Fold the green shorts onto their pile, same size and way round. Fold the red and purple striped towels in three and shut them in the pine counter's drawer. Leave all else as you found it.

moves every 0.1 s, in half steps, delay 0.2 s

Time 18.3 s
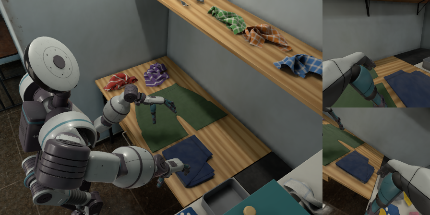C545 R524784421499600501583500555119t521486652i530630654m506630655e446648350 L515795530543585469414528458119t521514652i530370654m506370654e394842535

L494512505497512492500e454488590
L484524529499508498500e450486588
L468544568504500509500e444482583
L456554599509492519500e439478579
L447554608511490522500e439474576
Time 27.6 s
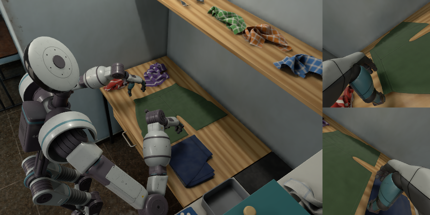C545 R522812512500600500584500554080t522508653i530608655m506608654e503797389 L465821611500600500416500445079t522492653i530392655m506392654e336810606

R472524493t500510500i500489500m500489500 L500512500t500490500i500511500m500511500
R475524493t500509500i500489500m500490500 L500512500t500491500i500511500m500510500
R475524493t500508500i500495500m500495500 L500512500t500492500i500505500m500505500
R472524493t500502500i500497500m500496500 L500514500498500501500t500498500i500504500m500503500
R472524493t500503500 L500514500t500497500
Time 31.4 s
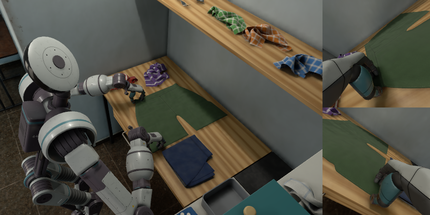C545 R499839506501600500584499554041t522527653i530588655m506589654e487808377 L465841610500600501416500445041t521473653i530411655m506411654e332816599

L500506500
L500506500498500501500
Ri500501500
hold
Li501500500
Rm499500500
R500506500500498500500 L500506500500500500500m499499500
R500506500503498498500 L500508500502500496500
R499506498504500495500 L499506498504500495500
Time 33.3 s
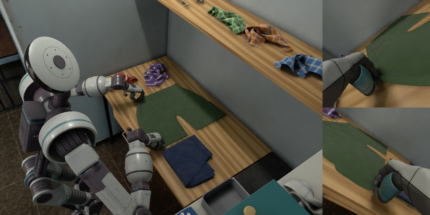C545 R499840506504600503583495555010t523547649i530576652m506581652e486808375 L465841611504600503416505445008t523451649i529425652m506419652e329816598

Rt499486502 Lt499506502
R499508498t499486502 Lt499506502i500498502
Rt499490502i500497499m501500500 Lt500506502
R499508498t500498500i500494498m500498499 Lt500507502i501497501m500500501
R499508498t500505499i500490498m500496498 Lt500509502i501494501m500498501
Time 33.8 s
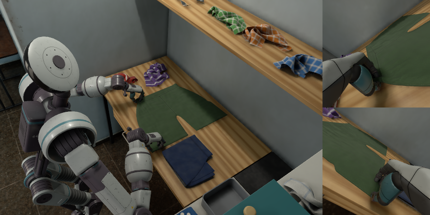C545 R499839506504600503583495555037t522533653i530593656m505589655e486808375 L465841611505600503417506445014t522456651i529424653m506420654e329816598

R499506498t501512497i500488498m500494498 L500508500t499511502i500492501m500496501
Rt501519495i500486497m500493498 L500506500i500493501m500496500
Rt501517496 Lt499511502i500494501m500497500
R501502502t500506499i500496499 Lt499511501i500496500m500498500
R501504502t500497502i500501501m500499501 Lt500512501i500497500
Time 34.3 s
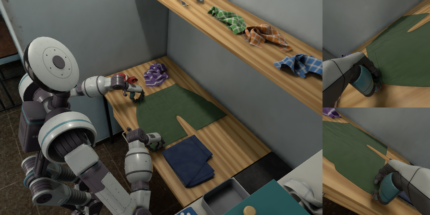C545 R499840505504600503583495555016t522544650i530578653m506583653e486808375 L465841611505600503416506445024t522461652i530418655m506416655e329816598

Rt499493503i500503502 Lt500511501
R500504500t499492503i500504502 Lt500510501
R500506500t499493502
Rt499493502m500499501
Lm500501499
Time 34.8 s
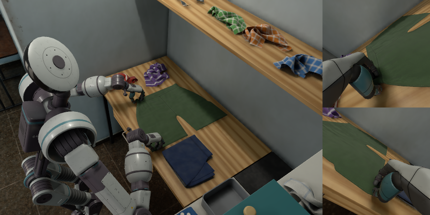C545 R499840506505600503583494555010t522548650i530576653m506580653e486808375 L465841611504600503416505445034t522469652i530414655m506415655e329816598

Rt500493503i500503501m500500501 L499506498t500499501i500503500m500503500
Rt500490502i500504501m500502500 Lt500497501
Rt499488502i500505501m500503500
Rt499487502 Lt500496499i500504499m500502499
R500506500t500487503i500504501m500503501 L501508502t500499500i500501500m500499500
Rt500490503i500501501m500501501 Lm500501500
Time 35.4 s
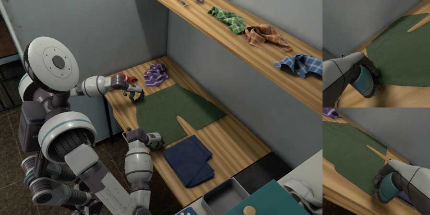C545 R499840506505600503583494555017t522543651i530580654m506581654e486808375 L465840610504600503416505445030t521468653i530417655m506417655e329816598

Ri500499500m500499500 Lm500499500
Rt500492502m500498500 Lt501491498i500505499m500503499
Rt500491502 L501506502t502481495i500511497m500506498
R499508498t500490502 Lt503475493i500515496m500508498
R499506498t500489502 L500504500t501486496i500509497
Rt500489502 L500504500t500496499i500504499
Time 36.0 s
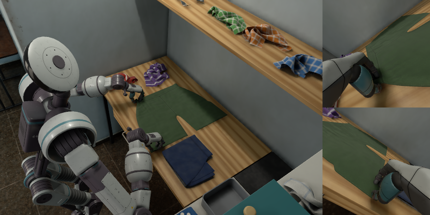C545 R499839506504600503583495555021t521540652i530581655m506581654e486808375 L465841610504600503416505445018t522460651i530423653m506420653e329816598

L500504500t499503502i500501501m500500501
Rt500491502 Lt499506502i500499501
L500506500t499506502
Rt500494501i500499500m500499500 Lt499504502i500499501
Rt500501500 Lt500503502i500498501m500500501
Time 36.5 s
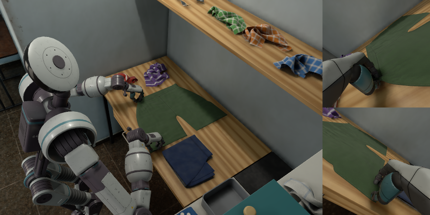C545 R499839506504600503583495555025t521535653i530581655m506580654e486808375 L465841611504600503416506445005t522452650i530428653m506425653e329816598

R499506498t501510498i500494499m500497499 Lt499505502i500496501m500498501
Rt502517495i500490497m500495498 Lt499508502i500494501m500497501
R501506502t501517495i500490497m500495498
R501504502t500508498i500495499 Lt499510502i500495502m500497501
R501504502t499498501i500501501m500499501 Lt499510502i500496502
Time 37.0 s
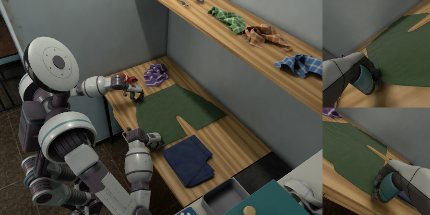C545 R499840505504600503583495555007t523547650i530573653m506576653e486808375 L465841611505600503417506445011t522455652i530425654m506423654e329816598

Rt499495502i500502501m500501501 L499506498t499511502i500496501
R500504500t499494502i500502501m500500501 Lt499510502
R500506500t500495502i500503501
Rt500495502 Lt500508501
Rt500495502m500501501
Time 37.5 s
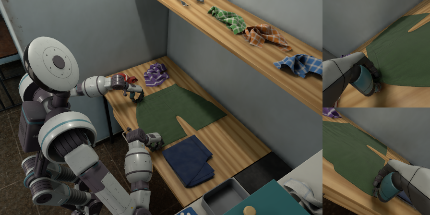C545 R499840505505600503583494555005t522548651i530572653m506574653e486808375 L465841610505600503417506445020t521462653i530421655m506421655e329816598

Ri500502501 Lt500505501i501500500m500501500
Rt500494502i500502501 L500508500t500501500i500501499
Rt500493502i500502501m500501501 Lt501491498i500507498m500503499
Rt500493502i500503501m500502501 Lt502481494i499513496m500506497
Rt500493502 L501506502t503471490i499518494m500509496
Rt500492502 Lt502481493i500512496
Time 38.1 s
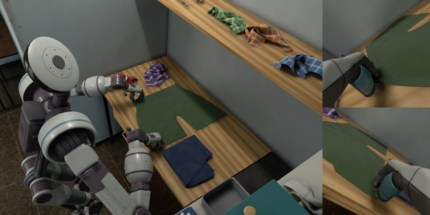C545 R499840505505600503583494555008t522547652i530574654m506575654e486808375 L465841610504600503416505445015t521459652i530424653m506423654e329816598

R500506500t500491502i500503501 L500504500t501488496m500504499
Rt500490502m500502500 Lt501491497i500509497m500502500
Rt500490502 L500506500t500494498i499507498
Rt500490502i500502500 Lt500498500i499505499m500500501
Rt500493502i500499500 Lt500501501i500503500
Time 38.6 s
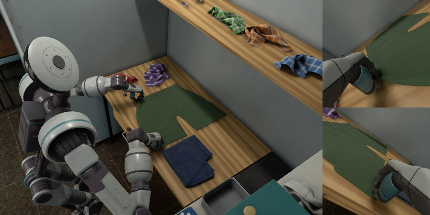C545 R499839506505600503583494555013t521543652i530576655m506576654e486808375 L465841610504600503417505445000t523448649i530429653m506429652e329816598

Rt500498500 Lt500499500i500504499
Rt501507498i500493498m500498499 Lt500499500i500503499
Rt502515495i500489496m500495498 Lt500500501i500502500
R502506499t502520494i500486495m500493498 Lm500500501
Rt502521492i499486494m501493497 Lt501493498i500506499m500502500
R501504502t502518493i499487495m501494498 Lt501486495i500510497m500505499
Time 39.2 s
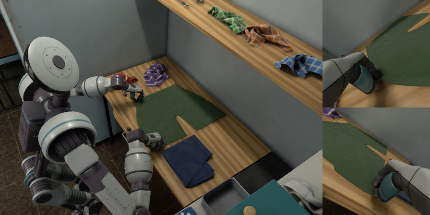C545 R499840505504600503583495555001t523550650i530569652m506574653e486808375 L465841610505600503417506445002t522451651i530429653m506429653e328816598

Lt501489496i500509497m500504499
R500506500t503512495i500489496 L500506500t500492498i500507498
Rt503510496i500490496 Lt500495499i500505499m500501500
Rt502507498i500491497m500498500 Lt500498499i500504499m500500501
Rt502504499i500493498m500499501 Lt499500500i500503499
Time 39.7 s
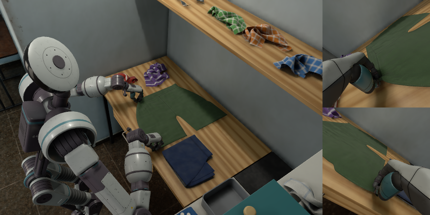C545 R499840505505600503583494555000t521556649i529567652m507569652e486808375 L465841611505600503417506445000t523450651i530430654m506431653e328816598

Rt502504499i500494498
Rt503511496i499490496m500497499 Lt500495499i500505499m500501499
Ri499489496 Lt501490497i499508498m500503499
Rt504517493i499485494m500495498 Lt502481493i499513495m500505497
Rt504518492 Lt503475489i499518492m501508496
R502508499i500485494m500495498 Lt503475489
Ri500484494m500495498
R502506499t505518492
Rt505519492m500495498 Li500519492
Ri499484493m500495498
hold
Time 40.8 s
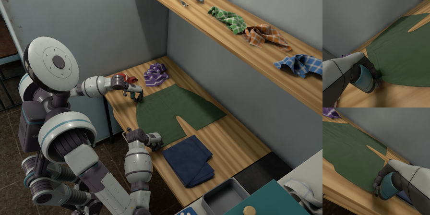C545 R499840505505600504583494555000t520556649i530566653m506567652e486808375 L465841610505600503416506445000t522450652i529431654m506433653e329816598

Rm500495498
Ri501483493
hold
Rt505520492m501495498
hold
Rt505520491m500495498
Ri497483493
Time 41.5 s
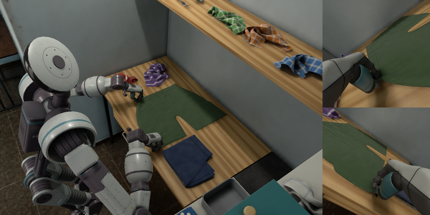C545 R499840505505600504583494555000t520556650i532565654m506565652e486808375 L465841611505600503417506445000t523450652i530431654m507433653e328816598

hold
R501502502 L502504499
R504492502t505520491i499482492m501495498 L503494500
R507476502499502498500 L504484502500500500500
R509458506 L505472504
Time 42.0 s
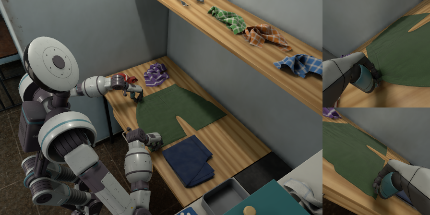C545 R499839506504600503583494555000t519557650i530566654m506564652e486808375 L465841611505600503417506445000t523450652i530431654m507433653e329816598

R509450509500500497500 L505466504502502499500
R510448510 L506466505
R508468507502500499500 L505480504500500497500
L501494502
R500502500
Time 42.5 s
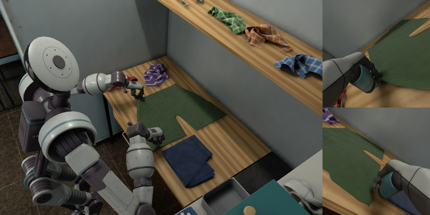C545 R502828507506600504583492555000t520557650i531566654m506564652e490807379 L467833612506600504416507446000t523450652i530431654m507434652e331815600

hold
Rt503513494i499487494m500498499
R500500500t502506497i499492497m499500500 L500500500
R500500503t501502498i500495498m499503501
R498502504t500488501i501508501m499511502
R498506507498500501500t500472503i500524502m498526503
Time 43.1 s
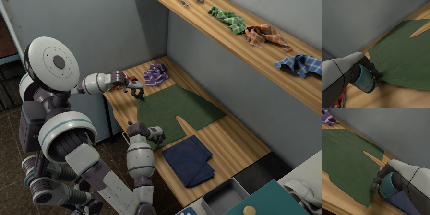C545 R502827508506600504584492554000t520556650i531566654m505565652e490807380 L467833612506600504416508446000t523450652i530431654m507434652e331815600

R497508510t500467503i501530502m500520501
R495508511500500503500i499521500m501516500
R497508510500500503500t500488500m501509500
R499510506t501496500i498502499m501506500
R500510503t501499500
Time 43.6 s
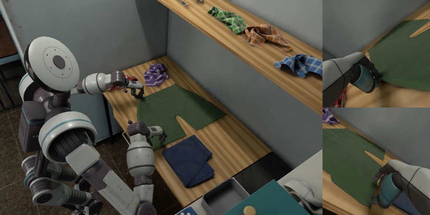C545 R501829510505600503584494554050t520523653i532594655m505591655e490809382 L467833612506600504416508446000t523450652i530431654m507434652e331815600

R500510500
R500512500
R500514500t501501500i500499500
R500512500m500499500
R499512498
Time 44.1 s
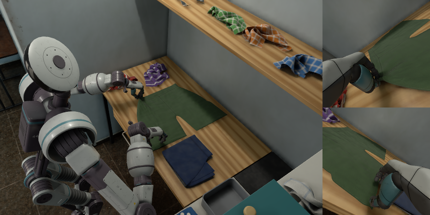C545 R501832510505600503584494554054t521520653i530595655m506595655e489810383 L467833612506600504416508446000t523450652i530431654m507434652e331815600

R499514498
R500514500
R501514502
R500514500
R500512500
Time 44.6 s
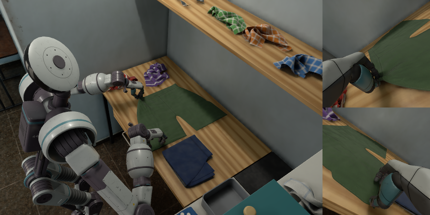C545 R501835510505600503584494554053t521521653i530594655m506594655e488811382 L467833611506600504416508446000t523450652i530431654m507434652e331815600

R500508500
hold
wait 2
R500502500
R500504500
R500506500
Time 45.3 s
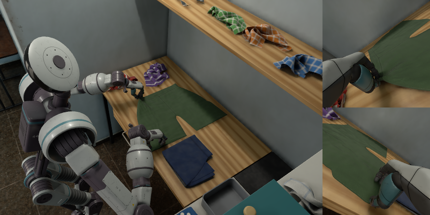C545 R501837510505600503584494554053t521521653i530594655m506594655e487811381 L467833612506600504416508446000t523450652i530431654m507434652e331815600

R500508500
R500508500
R500506500
R500508500t500500501
hold
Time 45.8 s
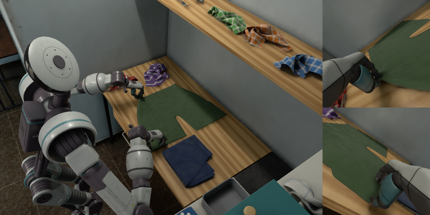C545 R501839510505600503584494554053t521521653i530594655m506594655e486811381 L467833612506600504416508446000t523450652i530431654m507434652e331815600

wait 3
Rt501500500
hold
Rt501499500
hold
R500506500500500500500
R500506500498500501500
R500506500497500502500t502499501
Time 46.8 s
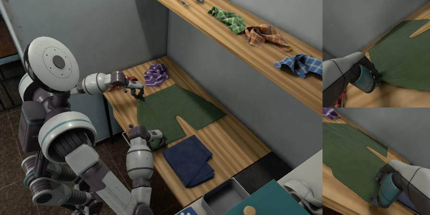C545 R501839510504600503584495554052t521522653i530594655m506594655e486812381 L467833611506600504416508446000t523450652i530431654m507434652e331815600

R500506500498500504500
hold
R500506500
Rt502498500
hold
